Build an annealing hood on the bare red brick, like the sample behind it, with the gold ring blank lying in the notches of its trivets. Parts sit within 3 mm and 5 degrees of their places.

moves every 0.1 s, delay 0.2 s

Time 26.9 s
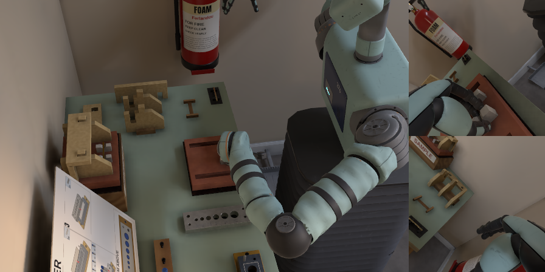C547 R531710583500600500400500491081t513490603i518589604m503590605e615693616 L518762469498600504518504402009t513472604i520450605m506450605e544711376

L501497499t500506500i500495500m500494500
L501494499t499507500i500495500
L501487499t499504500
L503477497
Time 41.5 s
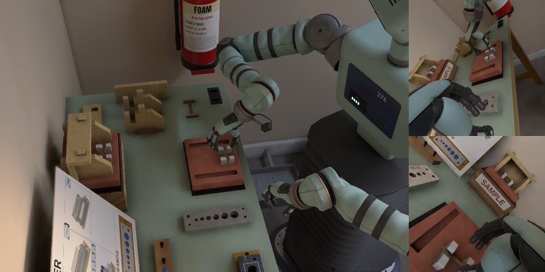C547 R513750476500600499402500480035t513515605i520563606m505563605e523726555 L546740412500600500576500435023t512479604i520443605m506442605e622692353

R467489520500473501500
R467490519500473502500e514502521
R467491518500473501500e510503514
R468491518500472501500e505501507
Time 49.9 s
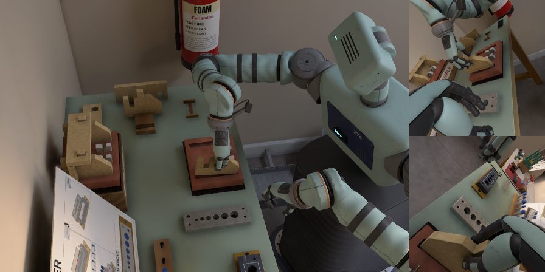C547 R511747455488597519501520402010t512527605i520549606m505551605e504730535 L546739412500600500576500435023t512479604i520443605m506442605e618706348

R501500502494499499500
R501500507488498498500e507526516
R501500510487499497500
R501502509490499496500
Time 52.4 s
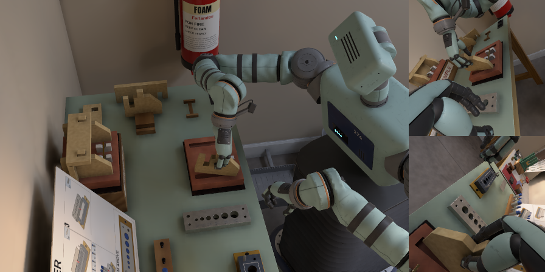C547 R511746455480596518501519402010t515527605i521549606m505550605e504729534 L546739412500600500576500435023t512479604i520443605m506442605e618705348

hold
R501498500500499499500
R499496500502493496500
R498496501503488494500
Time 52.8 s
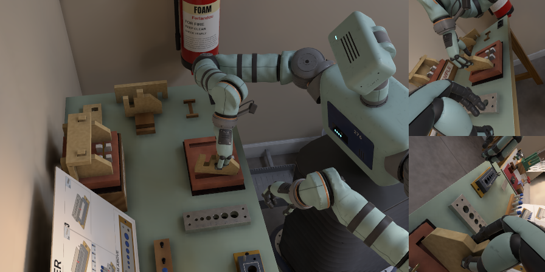C547 R511746455480596518501518402010t514527605i521549606m505550605e504730534 L546739412500600500576500435023t512479604i520443605m506442605e618705348

R499499501501492496500
R500503501
R501504501
R501503500500500500500
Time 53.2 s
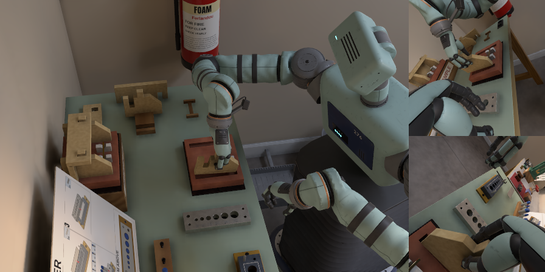C547 R510746455484597518514520403010t514527605i521549606m505550605e504730534 L546739412500600500576500435023t512479604i520443605m506442605e618705348

R501501499
R502500500497499499500
R502500504491499498500
R501500509487499497500
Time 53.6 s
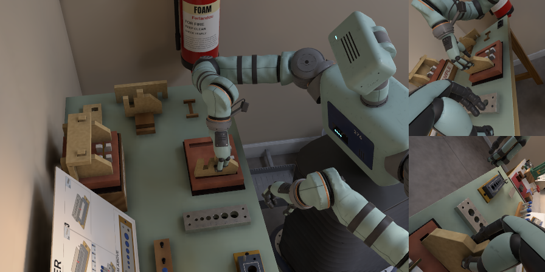C547 R510748455485597517514520403010t514527605i521549606m505550605e505733534 L546739412500600500576500435023t512479604i520443605m506442605e618705348

R500501510488499496500
R499502508492499496500t502520493i497488496
R498503504496500495500e505515504
R497504501500500494500
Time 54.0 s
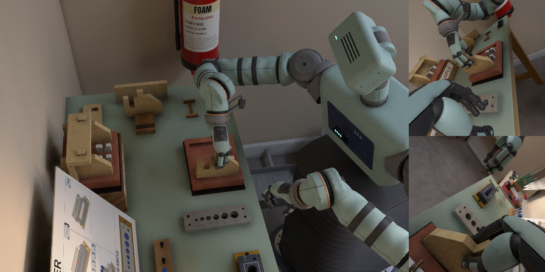C547 R511749457490599500516502401010t514527605i521549606m505550605e508742543 L546739412500600500576500435023t512479604i520443605m506442605e618705348

R497504500501500495500
R498502500501500497500
hold
hold
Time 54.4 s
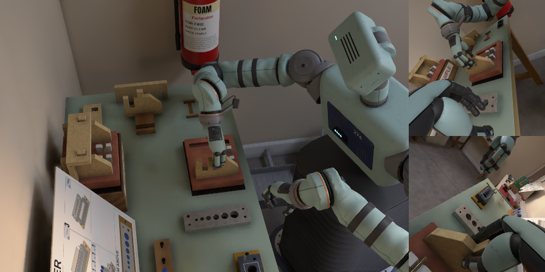C547 R509751458497600499516500401010t514527605i522549607m505550605e509744543 L546739412500600500576500435023t512479604i520443605m506442605e618706348

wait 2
R500500501t501519493
Rt500509498i498494498m500497499
Rt500499500i500501500m500501500
hold
Rt500499500i500502500m500502500
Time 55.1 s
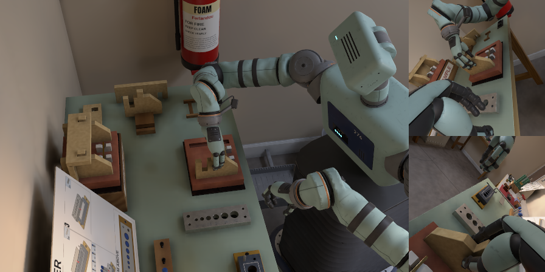C547 R509751458498600500516500401011t513526605i521550607m506550605e509744543 L546739412500600500576500435023t512479604i520443605m506442605e618706348

R501499500t500498500i500502500m500502500
R501497500t500497500i500503500m500504500
R501496501t500492499i499510499m500509500
R501495501t500490499i499512499m500512500
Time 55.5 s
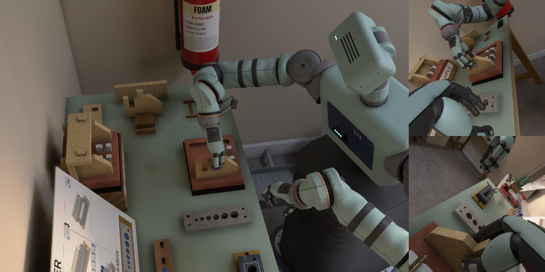C547 R509751458498600500516500401016t513524605i522553607m506553605e509744542 L546739412500600500576500435023t512479604i520443605m506442605e618706348

R501491500t499492499i499509499m500508500
R501485500t499496500
R501477501
R499472503
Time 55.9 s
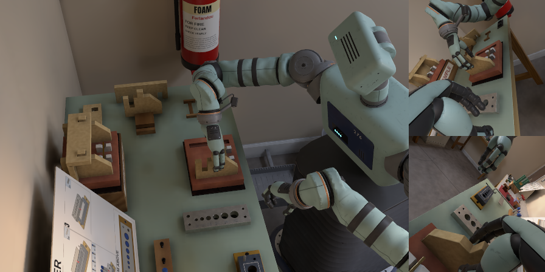C547 R509747458498600500517500401035t513515604i521563606m506563605e508741542 L546739412500600500576500435023t512479604i520443605m506442605e618706348

R489469515
R477470530e502483517
R468480540e506492524
R463492545500500499500e509497527
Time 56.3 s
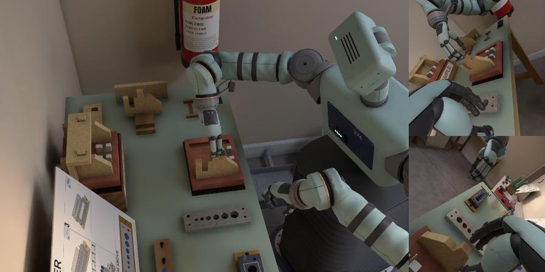C547 R503735464498600500517500401036t513515605i520563606m506563605e507732546 L546739412500600500576500435023t512479604i520443605m506442605e618705348

R462497547e510498526
R462499546501501500500e509497521
R462500546e508496517
R462499547e506494512
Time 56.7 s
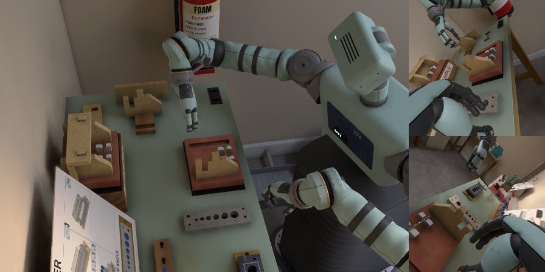C547 R486733484499600499516499401036t513515605i520563606m506563605e511730558 L546739412500600500576500435023t512479604i520443605m506442605e618706348

R462499547501500500500e503493507
R462500547e500491502
R462501546e497490497
R463501545502501500500e495488491
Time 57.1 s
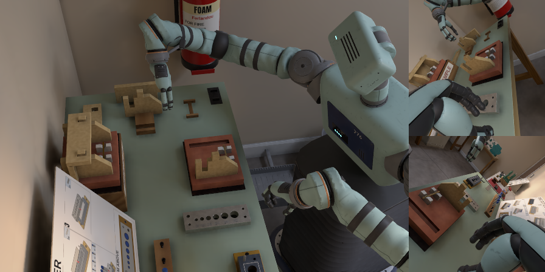C547 R469733505500600499516499401036t513515605i520563606m506563605e514727563 L546739412500600500576500435023t512479604i520443605m506442605e618706348

R466507542
R471513536
R483519522
R494518509
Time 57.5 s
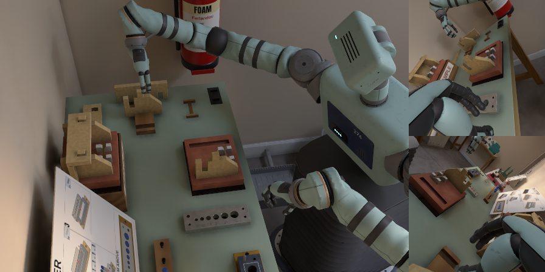C547 R454736524501600499516499401036t513515605i520563606m506563605e511723559 L546739412500600500576500435023t512479604i520443605m506442605e618705348

R499511503
hold
R502499500
hold
